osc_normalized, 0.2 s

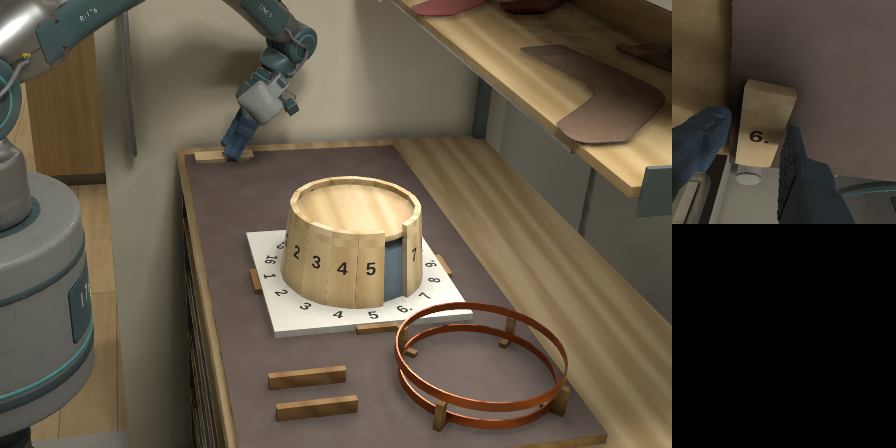R 409 473 37, -47 -16 -87, 7 -99 15, 48. Base. Camera 332 -1103 701, 16 87 -46, 99 -16 5

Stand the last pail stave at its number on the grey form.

[0.001, 0.008, -0.027, 0.000, 0.000, 0.000, -0.07, 0.000, 0.000, 0.000]
